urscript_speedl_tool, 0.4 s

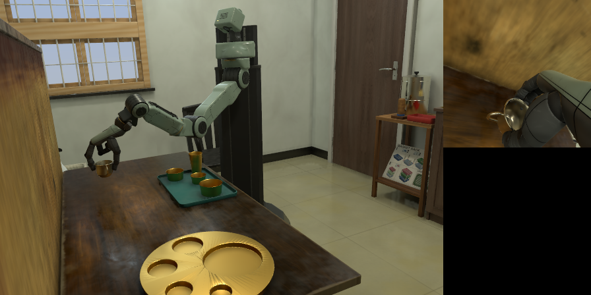R -465 372 1233, -10 100 0, -99 -10 -2, 55, tips 20 18 149, 31 93 150, 8 92 150, -14 52 67. Base. Camera 1185, -1 25 97, 100 5 0

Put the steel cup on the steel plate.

speedl(in_tool([-0.170, 0.161, 0.036, -0.01, -0.01, 0.11]), a=5)
rq_move(166)
set_thumb([0.000, 0.000, 0.000])
set_index([0.000, 0.000, 0.000])
set_middle([0.000, 0.000, 0.000])
set_ring([0.000, 0.000, 0.000])
set_base([0.000, 0.000, 0.000])
